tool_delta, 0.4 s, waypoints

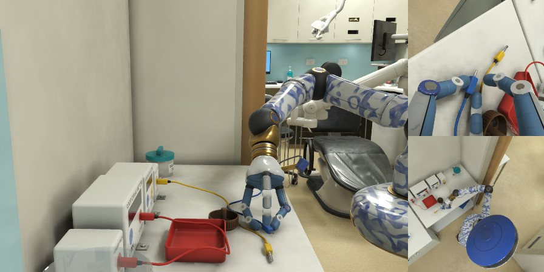R 130 349 794, -6 71 -70, -89 -35 -28, 25, tips 0 -19 145, 19 11 147, -17 11 146. Base. Camera 1269, 0 20 98, 100 0 0

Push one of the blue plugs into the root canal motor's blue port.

R499501503500500500493t500502501i496497500m503498501 B500500500
